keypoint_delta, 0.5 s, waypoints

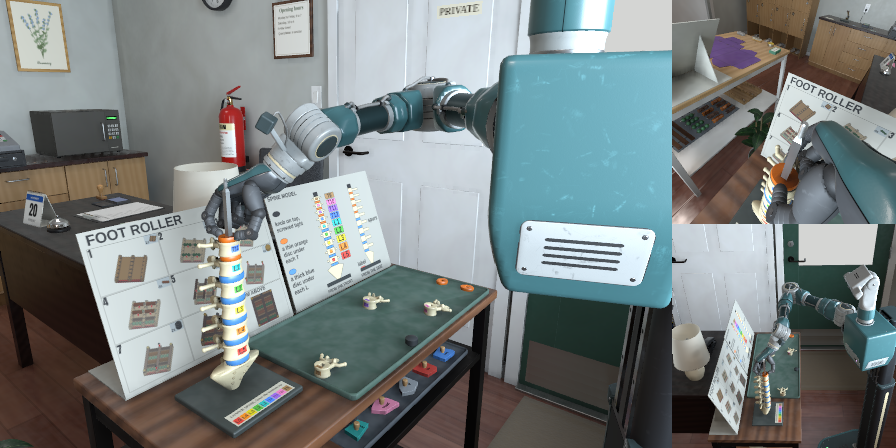R -175 232 736, -19 90 -40, -90 0 44, 13, tips 17 27 107, 17 66 108, 6 45 62, -10 43 56, -22 42 51. Base. Camera 522, 0 27 96, 100 1 0

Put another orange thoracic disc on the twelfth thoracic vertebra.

R502488505507500497492500504t499493500i499507500m500500502r500499501l500499501 B500500500
